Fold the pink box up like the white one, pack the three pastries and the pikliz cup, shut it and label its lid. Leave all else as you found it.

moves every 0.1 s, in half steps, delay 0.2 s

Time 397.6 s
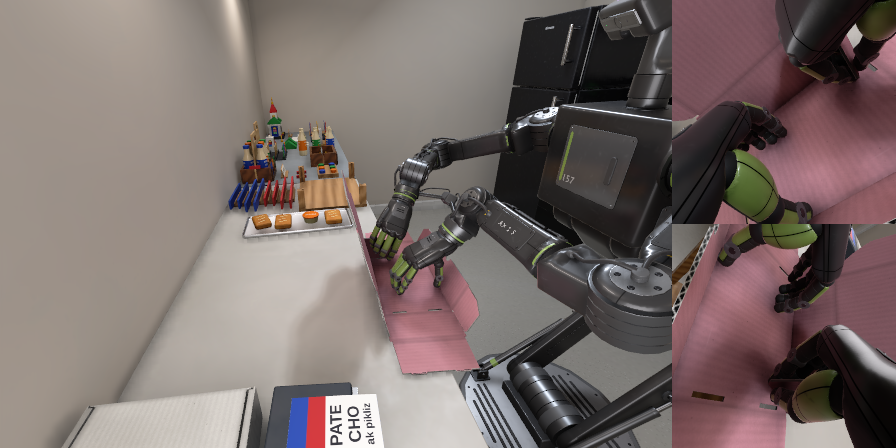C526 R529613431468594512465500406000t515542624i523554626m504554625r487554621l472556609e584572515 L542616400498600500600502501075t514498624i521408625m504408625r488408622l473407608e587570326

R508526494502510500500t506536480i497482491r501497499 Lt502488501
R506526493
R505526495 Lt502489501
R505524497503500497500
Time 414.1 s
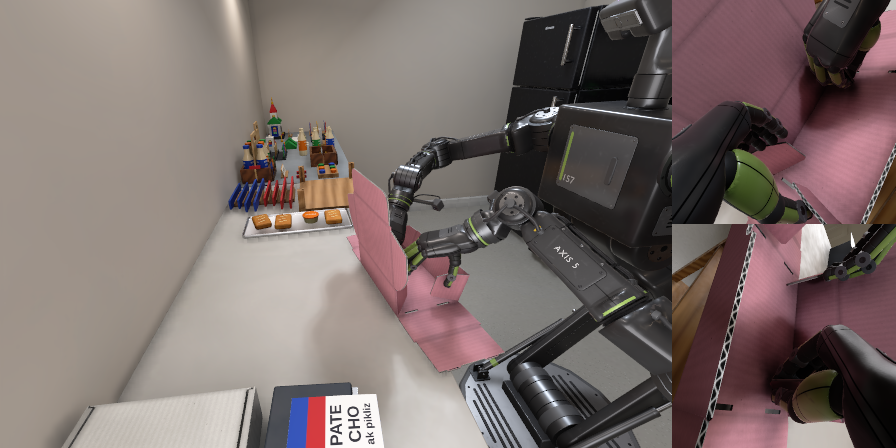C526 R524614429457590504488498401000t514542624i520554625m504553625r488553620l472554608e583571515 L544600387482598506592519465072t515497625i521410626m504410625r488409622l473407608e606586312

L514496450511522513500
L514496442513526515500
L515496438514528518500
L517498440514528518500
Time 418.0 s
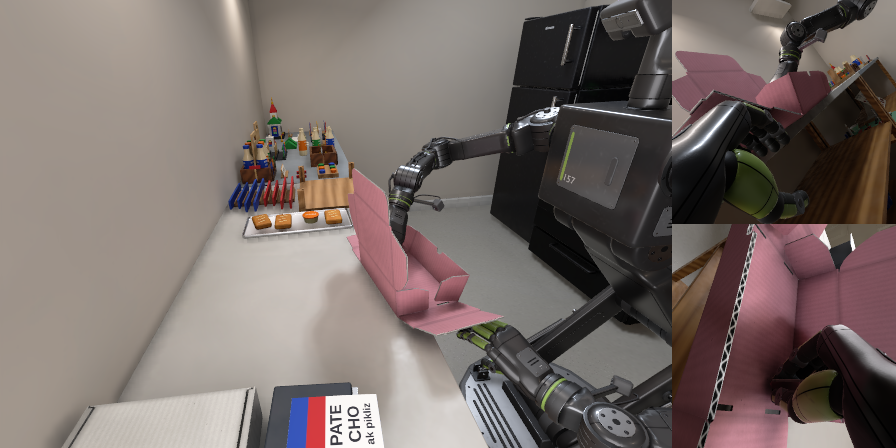C526 R524614429456590504487498401000t514542624i520554625m504553625r488553620l472554608e583571516 L565626364466564569529577443053t515487624i521419625m504420625r488418622l473416609e657603307

L503416528517488482500e514468475
L505430530515484481500
L501446529513482483500m500497500
L496468532512482484500m500499500
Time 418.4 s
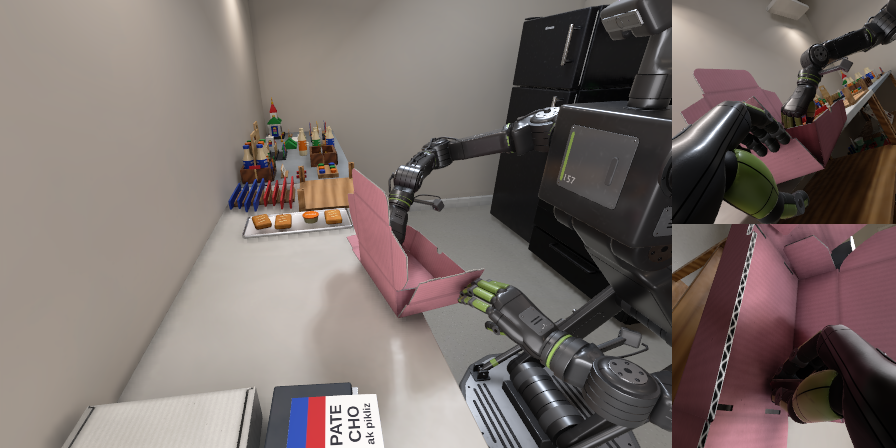C526 R524614429456590504487498401000t514542624i520554625m504553625r488553620l472554608e583571516 L566607369469561573539578451053t515487624i521419625m504419625r488418622l473416609e658597301

L493482535512484484500i501498500
L491488545511482480500m500501500
L491490553512478478500
L491490551511478482500i500497500
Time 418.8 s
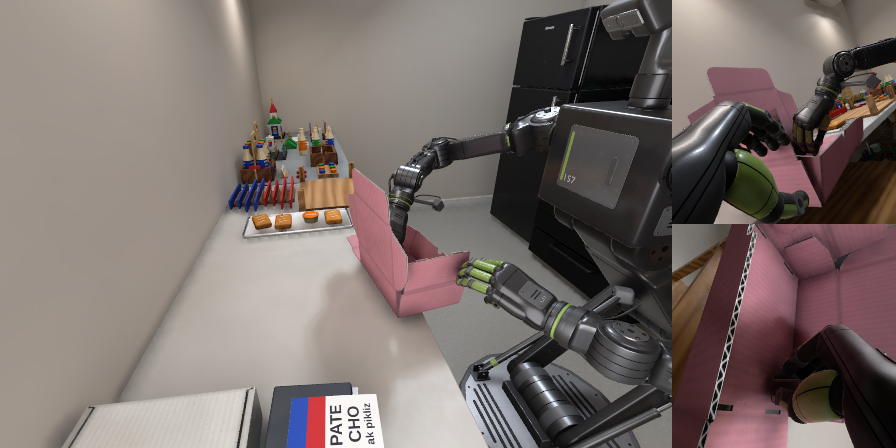C526 R524614429456590504487498401000t514542624i520554625m504553625r488553620l472554608e583571516 L566600376467559574554576464053t515487624i521421625m504418625r488418622l473416609e659593298

L490494547509482488500
L487500544507486496500i500496500
L486506542503490503500i500496500
L489506528501496504500
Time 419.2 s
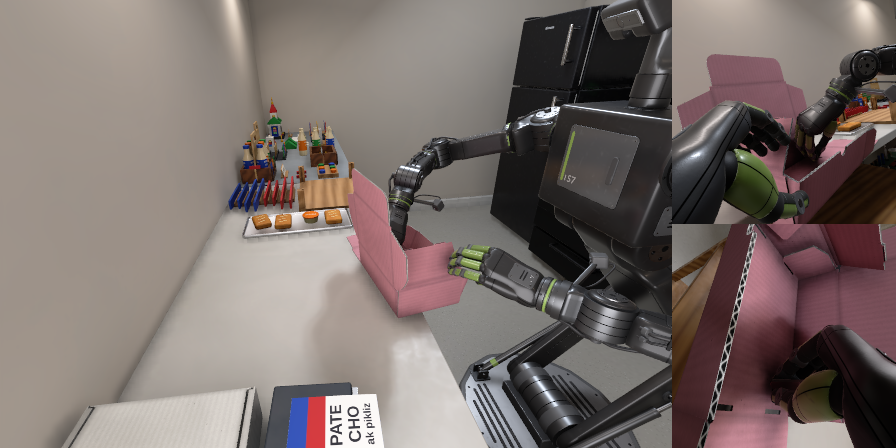C526 R524614429456590504487498401000t514542624i520554625m504553625r488553620l472554608e583571516 L564598387463557573567571479053t515487624i521420625m504418625r488418622l473416609e651586294

L495506513i500501500
hold
hold
L495502505490504506500
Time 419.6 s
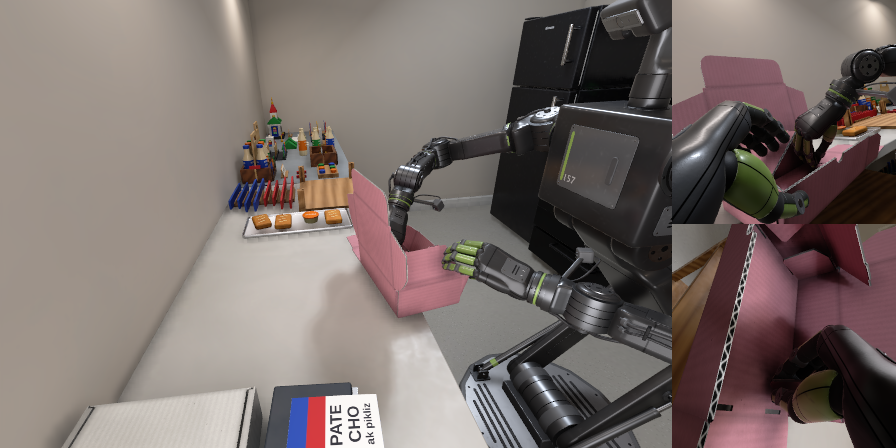C526 R524614429456590504487498401000t513542624i520554625m504553625r488553620l472554608e583571516 L563599391458554573566573483054t515487624i521418625m504419625r488418622l473416609e647588295

L492500508482506514500
L491498510478506515500
L492500508478506515500m500500501
L492500508480506514500
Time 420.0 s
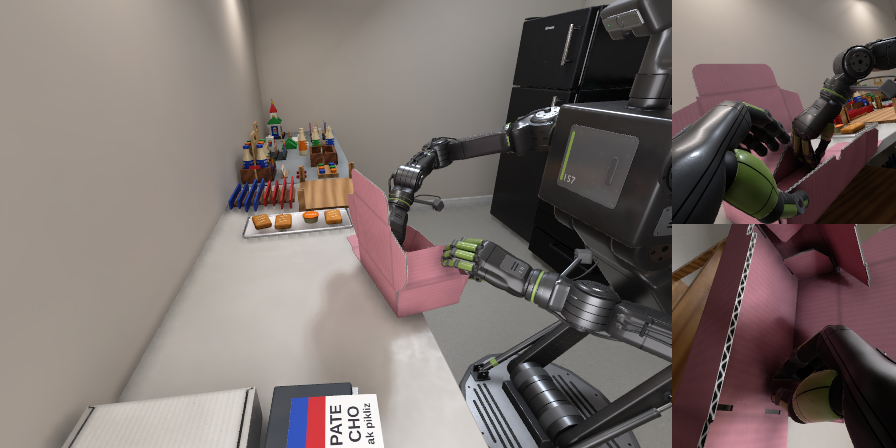C526 R524614429456590504487498401000t513542624i520554625m504553625r488553620l472554608e583571516 L563598392456557569560576475054t515487624i521418625m504419625r488418622l473416609e644587294

L492502506483504512500
L490502506485502513500m501500501
L490500508483502512500
L489500510476504513500t498499500
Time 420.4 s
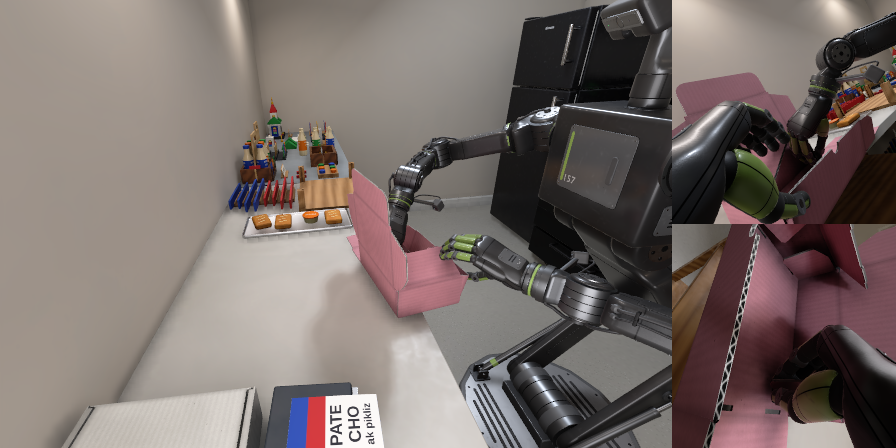C526 R524614429456590504487498401000t513542624i520554625m504553625r488553620l472554608e583571516 L562598393452562562551577462055t516488624i521418625m504419626r488418622l473416609e638580292

L487502511468506511500
L489506510471504501500
L492508506475502494500m500500499
L492508506478500490500
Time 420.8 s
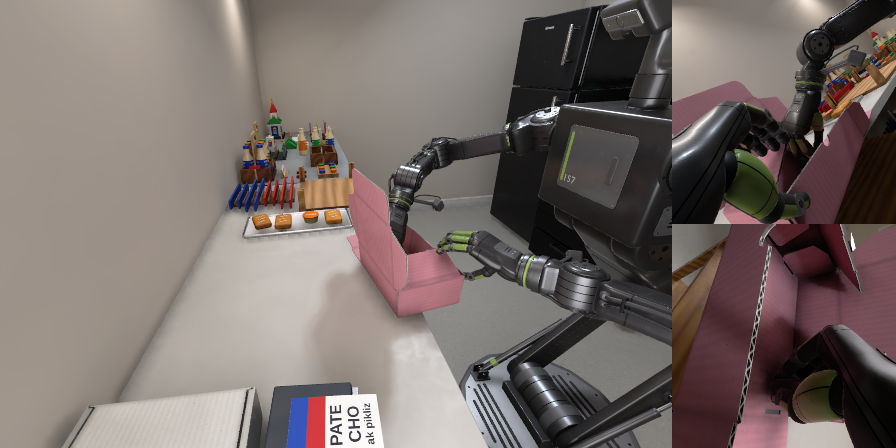C526 R524614429456590504487498401000t513542624i520554625m504553625r488553620l472554608e583571516 L560598394448569551543573447055t516488624i521418625m504419626r488418622l473416609e630572291

L492508506480500491500e451436508
L494510509480504489500t498500500e443420515
Re499502498 L494510507483504487500e441404522
Re499500498 L493512502483502487500e445398532
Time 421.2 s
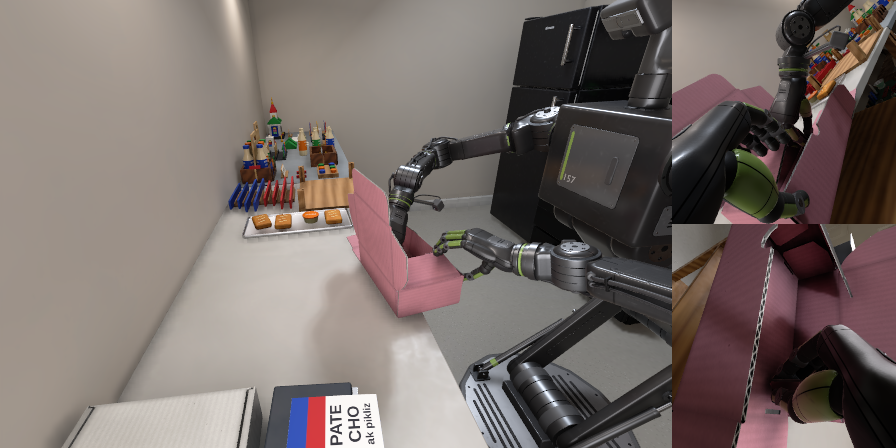C526 R524614429456590504487498401000t513542624i520554625m504553625r488553620l472554608e583571516 L560600395453579540547561436054t515487624i521418625m504418625r488418622l473416609e620559292

L492512500481502487500m499500500e447392540
L492516498479504485500e450394552
L492518498477504486500e453394565
L494520501475500494500m500502500e452402579
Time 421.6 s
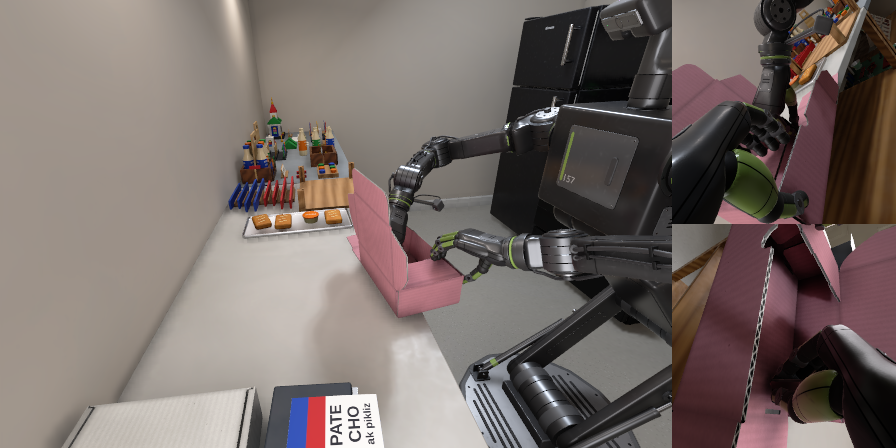C526 R524614429456590504487498401000t514542624i520554625m504553625r488553620l472554608e583570516 L560602396462587530551547428054t515487625i521418625m504418625r488418622l473416609e608538298

L493518496483496496500t499501500m500502501e466434562
L493508488498494485500e496472517
L494500482510496476500e519496482
L497496481514502477500t499501499e526510471
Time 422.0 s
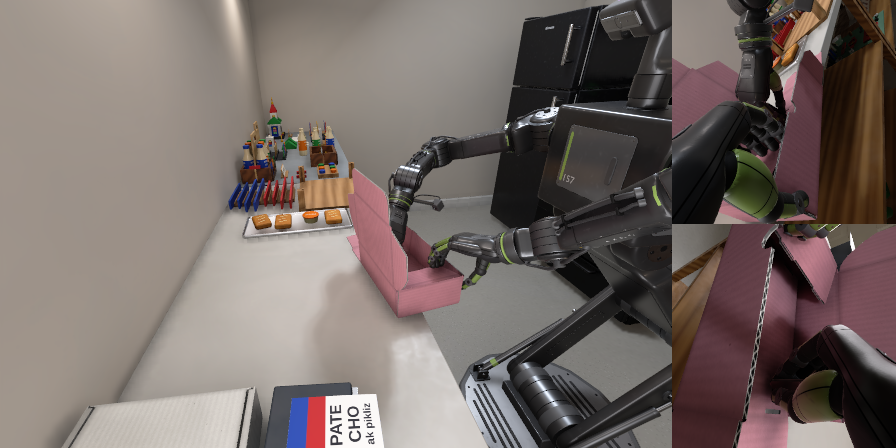C526 R524614429456590503488498401000t514542624i520554625m504553625r488553620l472554608e583570516 L559606395467593518554534423054t515487625i521418625m504418626r488418622l473416609e599519311

L496498484515506481500e528524462
L495500488515508483500t501500500m501504499e527540459
L493502488512512486500m501505499e524544463
L490502491506518493500
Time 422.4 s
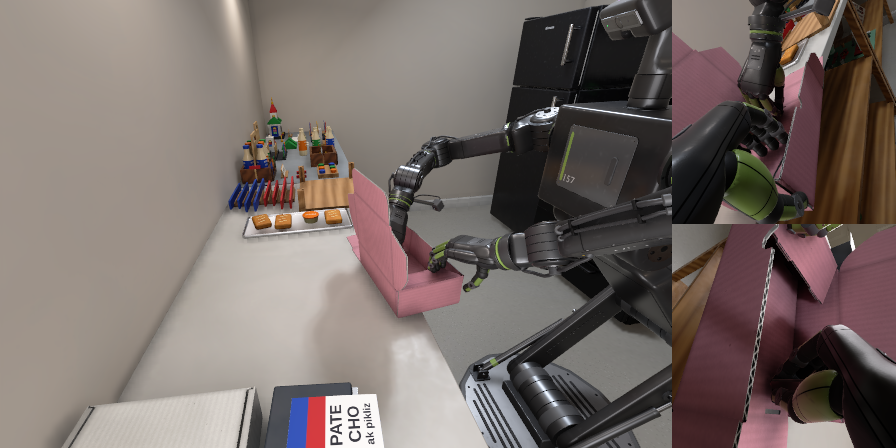C526 R524614429456590504488498401000t514542624i520554625m504553625r488553620l472554608e583570516 L559605392482594528558533425056t514488624i521418625m504416626r488418622l473416609e603521306

L488502497500522498500m500505499
L488502499500524502500m499505499e503542486
L486502499498522501500e503544486
L485504501491520504500e494528499
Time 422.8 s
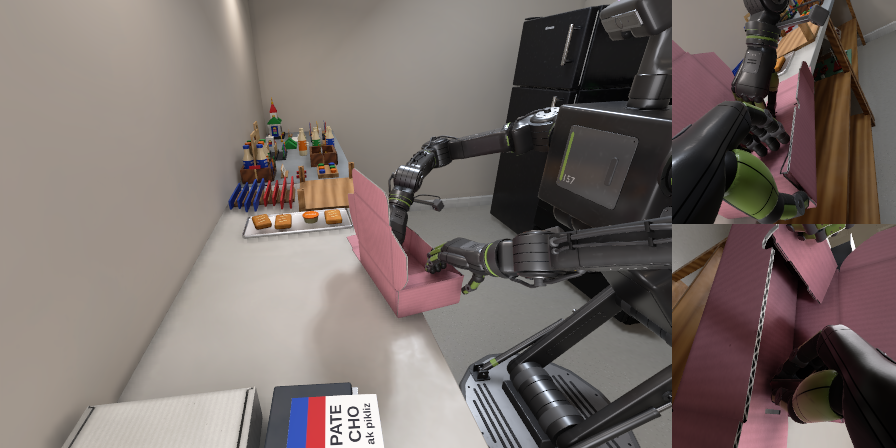C526 R524614429456590504488498401000t514542624i520554625m504553625r488553620l472554608e583570516 L558605391490594534548534419054t515488624i521418625m505419625r488418622l473416609e607529300

L484506504488518505500
L484506506488518505500m500501500
L486504507491516504500
L491502504m500500501
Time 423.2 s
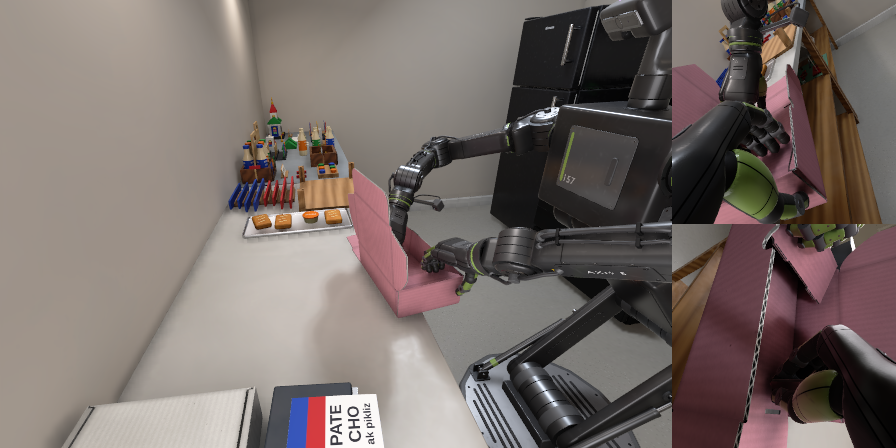C526 R524614429456590504488498401000t514542624i520554625m504553625r488553620l472554608e583570516 L556606391492595529534530411053t515488624i521418625m504421625r488418622l473416609e606535300

Lm500499501
hold
Lt499498500m500499500
L498504500498500500500t500499500i500505500m500501500r500505500l500505500
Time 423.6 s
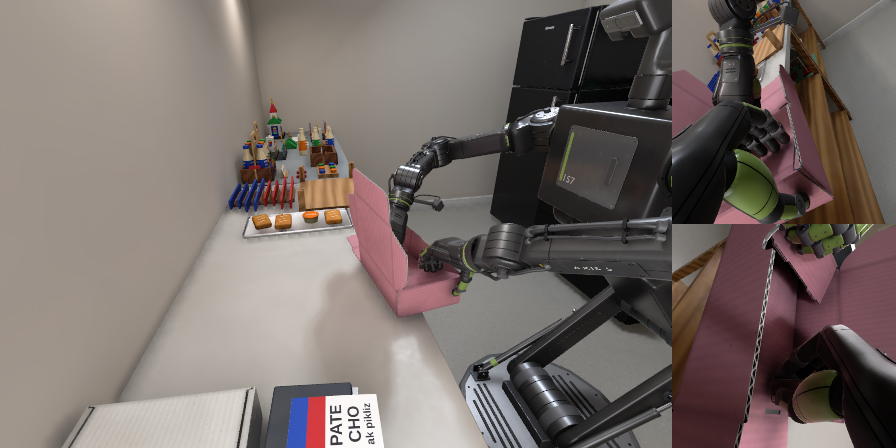C526 R524614429456590504488498401000t514542624i520554625m504553625r488553620l472554608e583570516 L555606391492596526529528408055t515489624i521418625m504420625r488418622l473416609e604536301

L499510496494500499500m500501500e497496503
L499518496491502496500i500505500m500501500r500505500l500505500e492498506
L497522495487502493500t500494500i500502500r500504500l500503500e484498515
L497522495488500491500t500492500i500503500m500502500
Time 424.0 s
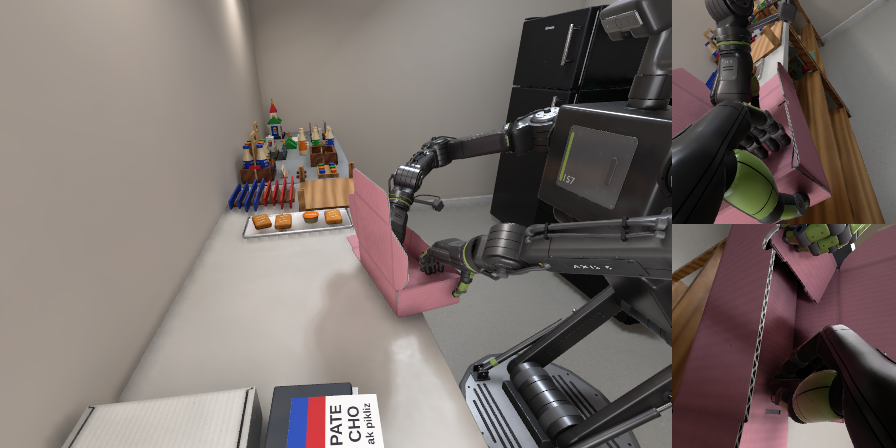C526 R524614429456590504488498401000t514542624i520554625m504553625r488553620l472554608e583570516 L555607390492597524529525408053t515488624i521421625m504419625r488422622l473421609e603535302

L497522497488500491500t500492500i500503500m500503500r500501500l500502500
L497520497488502491500t500494499i500504500m500504500r500501500l500503500
L497518495488502491500t500495499i500505500m500504500l500504500
L495514495490500491500t500495500i500505500m500504500l500504500e489498512
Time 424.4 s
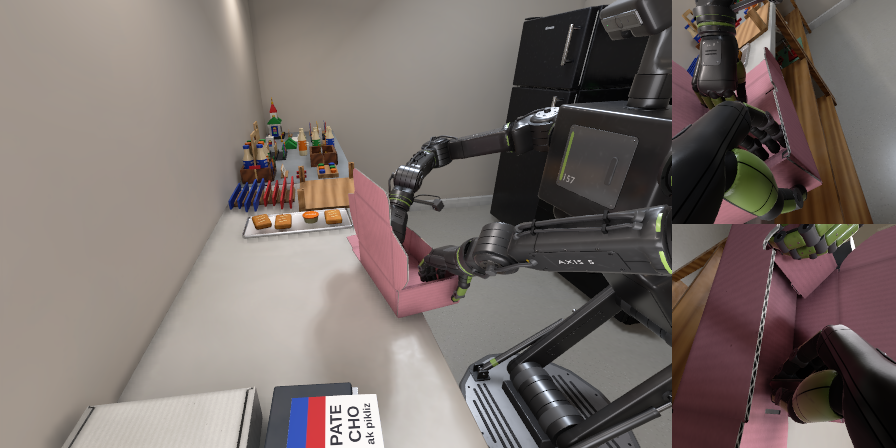C526 R524614429456590504488498401000t514542624i520554625m504553625r488553620l472554608e583570516 L555611389499599515529515405043t515481624i521424625m504422625r488425622l473424609e600534305

L497508495493500494500t500496500i500505500r500501500l500503500e495504505
L498506493497500497500t500496500i500505500m500503500l500503500e500508498
L498504491500500498500t500495499i500506499m500504499r500501500l500504500
L498502491t500494499i500507499m500505500r500502500
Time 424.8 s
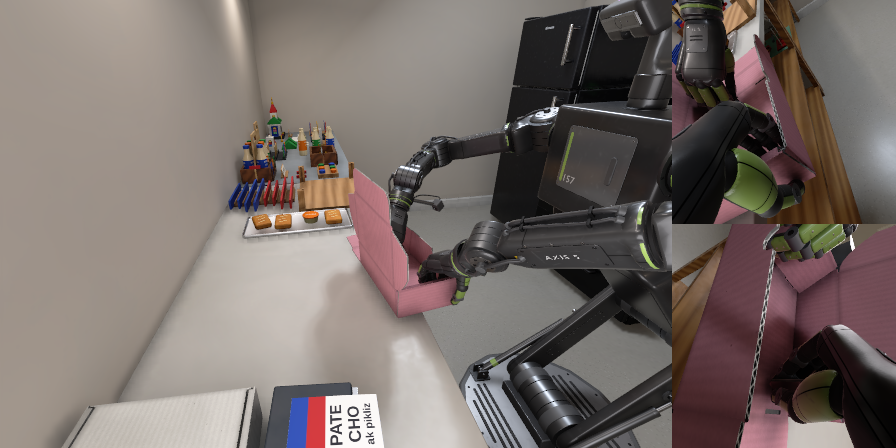C526 R524614429456590503488498401000t514542624i520554625m504553625r488553620l472554608e583570516 L555614388504599509529508405033t516475624i521428625m504426625r488426622l472429609e598533307

L500500492506500501500t500493499i500507499m500505500l500503500
L500498492506500501500t500494499i500507499r500502500l500502500
L500500492504500501500t501493498i499509498m500506498r500502500l500503500
Lt501492498i499511498m500507498l500501500
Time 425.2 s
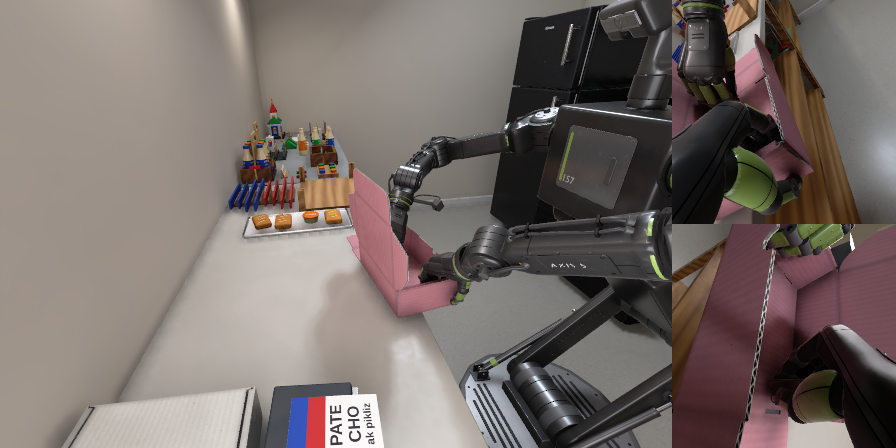C526 R524614429456590503488498401000t514542624i520554625m504553625r488553620l472554608e583570516 L556614387504599512529510405024t516469623i521431625m504430626r488428622l472432609e599536305

Lt501492498m500508498r500502499l501502500
R498500500500500500500 L498500500t501491498i500512497r500502499
Lt501490497
Lt501486496i500513497m500508498
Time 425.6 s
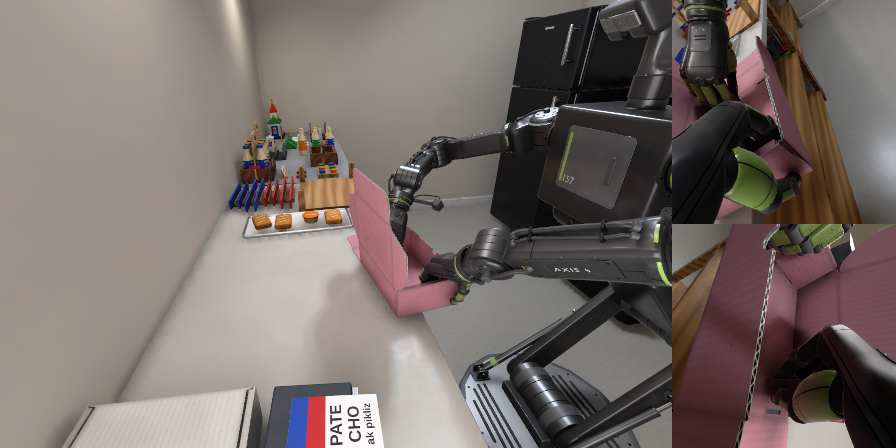C526 R524614429456590503488498401000t514542624i520554625m504553625r488553620l472554608e583570516 L556614386503599513529511405022t516468623i521432626m504431626r488430621l472433609e600537304

Lt501484495r500501500l500501500
hold
Lt501483494i499513496r500501500l499501500
R502502500 Lt502482494i499514496m501508497r500501500
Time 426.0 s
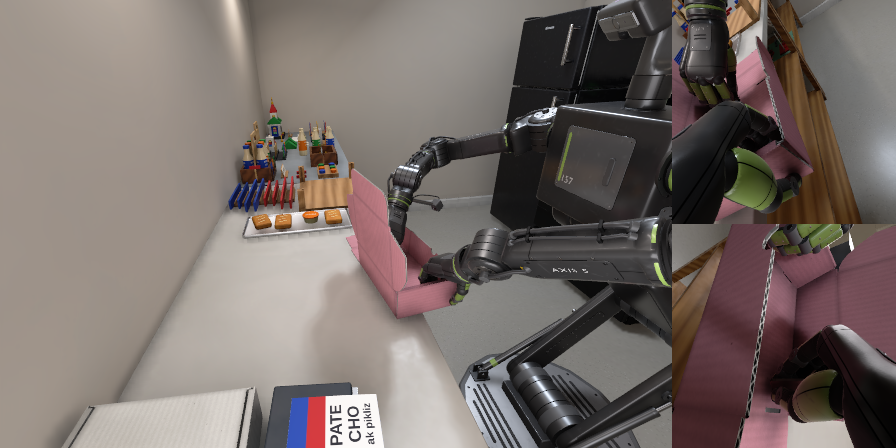C526 R524614429456590503488497401000t514543624i521555625m504554625r488554621l472554608e583570516 L555614386503599513529511405021t516468623i521433626m504432626r488431621l473434609e600537304

R501514502502500499500 L506500493502500500500t502481493l500502500
R502530507505500495500 L511500488506500501500t502479492i499515495m501509497r500502500
R502534509 L511500490t502480493i499516495m500509497l501503499
R502534509 Lt502482493i500518494m500510496r500502500l501504499
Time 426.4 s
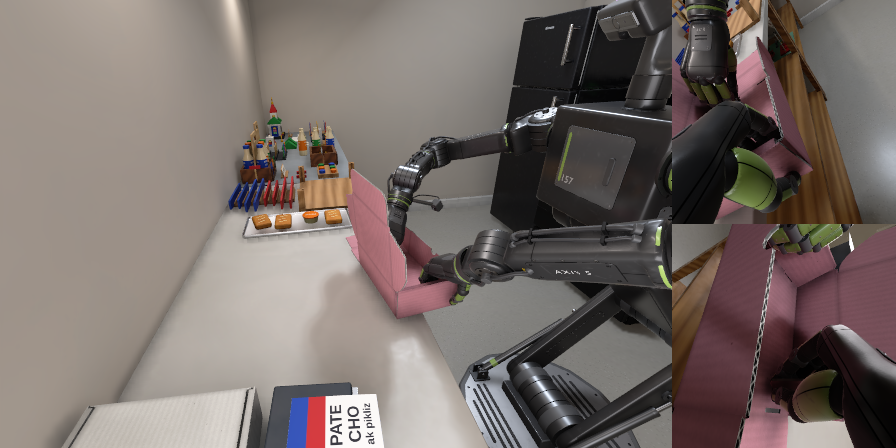C526 R524614429456590503488497401000t514543624i521555625m504554625r488554621l472554608e583570516 L555614386503599514529513405017t515466623i521434626m504433625r488432621l472434610e601537303

L505498497500500500500t502483493i500518494m500510496r500502500
Lt503483493r500502500
Lt503483493i499514495m500506499r500502500l500502500
Lt503482492i499515494r500502500l500503500
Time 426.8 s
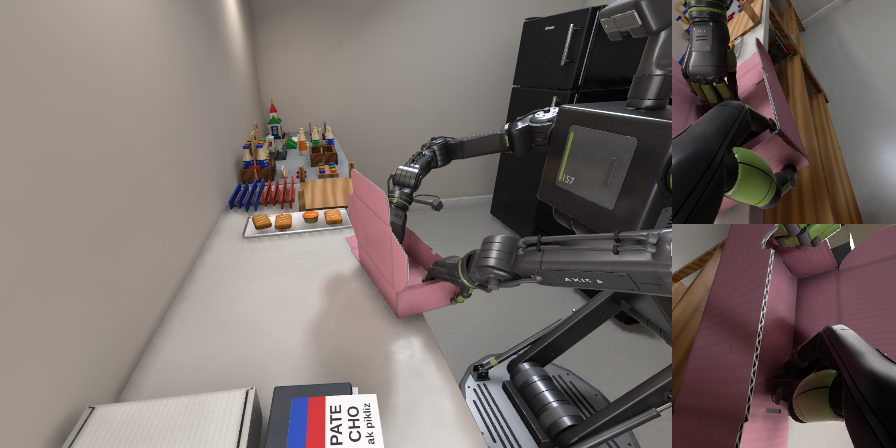C526 R524614429457590503488498401000t513543624i520555625m504554625r488554621l472554608e583570516 L557614384502599515529514405005t515459621i521440624m504439623r488434621l472437609e603539302

L501496502500500498500t503481491i499517494m501507498r500502500
L498494501501500488500t503479490i499518493m501509497r500503500l501504499
L496492501504502476500t504478489i500518493
R502534509 L493488502504504468500t504476489i500519493m500509497r500503499
L493486502502504466500t504474487i500520492r500503499l500502500
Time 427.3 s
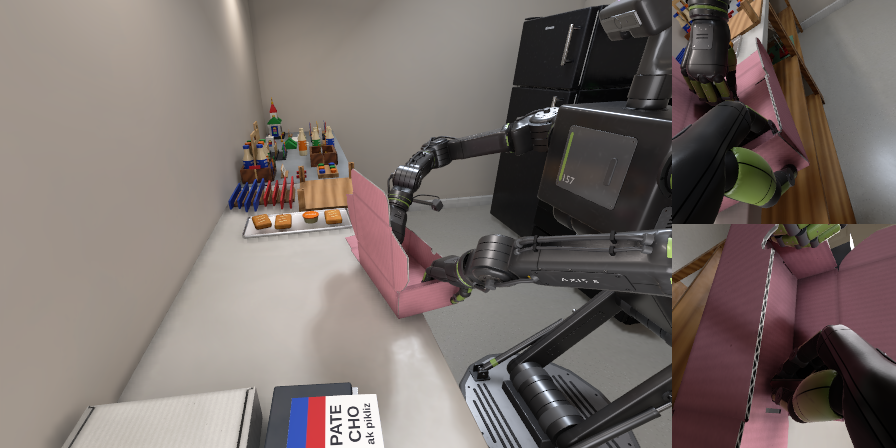C526 R524614429456590503488498401000t513543624i520555625m504554625r488554621l472554608e583570516 L557614385508598516529513405004t515459622i520441625m504440624r488438621l472439609e602539302

L495486503500502467500m500509497l499502500
L496488501499502469500t504472486i498521491m501510497
L498490501501502480500e486514513
L498494501l500503500
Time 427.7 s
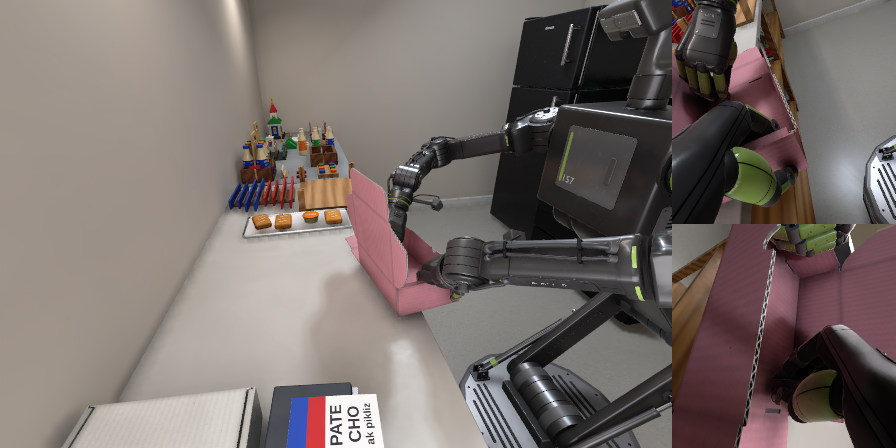C526 R524614429457590503488497401000t513543624i520554625m504554625r488554621l472554608e583570516 L556612385531594516530507405004t515460622i524441625m504441624r488440620l472440609e597543306

L500496500t505470485i498522491m500511496
hold
hold
Lt505470484i494522490r500501500l501503499
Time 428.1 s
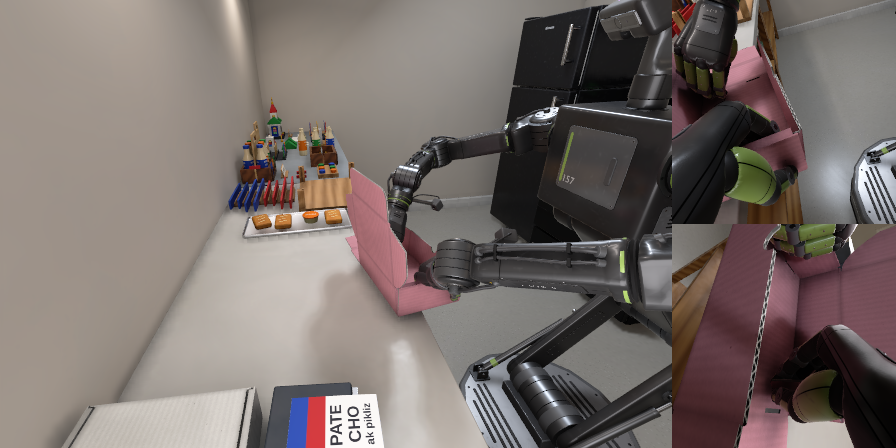C526 R524614429457590503488497401000t513543624i520555625m504554625r488554621l472554608e583570516 L556612385535592517529506405003t515460623i524442626m504441625r488440620l472441609e596545308

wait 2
L498496501501500486500
L495498503501500478500e484518517
Re501510496 L495500503500500475500t506469483i496522489r500501500e483526518
L497504503498500475500
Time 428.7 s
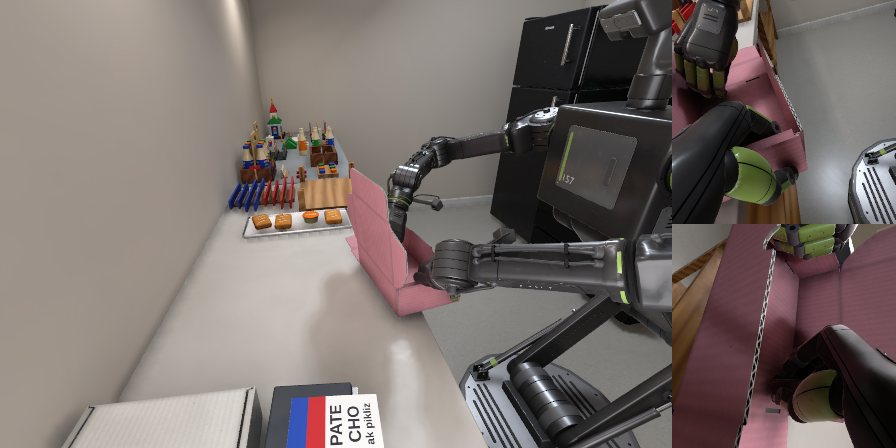C526 R524614429457590503488497401000t513543624i520555625m504554625r488554621l472554608e583570516 L556612385539591517529505405004t515461623i524442626m503442625r488441620l472442609e595545308

L496512501498500481500t508467482i498521490r500502500l501501500
L496520499501498486500i501519492m501508496e493530511
L496522499e496534507
L497522497t509465481i503518492r500502499e499530504
